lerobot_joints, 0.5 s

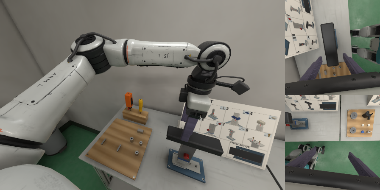R joints -8 115 31 111 -58 100 -148, 344 -375 331, 0 0 -100, 0 -100 0, 128. L joints 114 15 -97 89 -68 89 -8, 441 24 258, 1 0 -100, -99 -16 -1, 82. Torso joints 376. Base. Head 30 32. Camera 148 44 557, 74 42 -53, 49 -87 0
{"right_j1.pos": -7.6, "right_j2.pos": 115.2, "right_j3.pos": 30.6, "right_j4.pos": 110.9, "right_j5.pos": -58.3, "right_j6.pos": 99.7, "right_j7.pos": -147.7, "right_grip.pos": 100, "left_j1.pos": 113.7, "left_j2.pos": 15.4, "left_j3.pos": -97.3, "left_j4.pos": 89.2, "left_j5.pos": -67.6, "left_j6.pos": 89.5, "left_j7.pos": -8.4, "left_grip.pos": 64, "t1.pos": 376.1, "forward.pos": 0.0, "left.pos": 0.0, "turn_left.pos": 0.0, "pan.pos": 29.6, "tilt.pos": 31.9}

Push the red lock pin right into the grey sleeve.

{"right_j1.pos": -7.6, "right_j2.pos": 115.3, "right_j3.pos": 30.6, "right_j4.pos": 110.8, "right_j5.pos": -58.3, "right_j6.pos": 99.7, "right_j7.pos": -147.8, "right_grip.pos": 100, "left_j1.pos": 117.7, "left_j2.pos": 31.7, "left_j3.pos": -97.4, "left_j4.pos": 105.0, "left_j5.pos": -65.4, "left_j6.pos": 91.2, "left_j7.pos": -8.7, "left_grip.pos": 64, "t1.pos": 375.6, "forward.pos": -0.2, "left.pos": 0.0, "turn_left.pos": 0.0, "pan.pos": 29.4, "tilt.pos": 32.0}
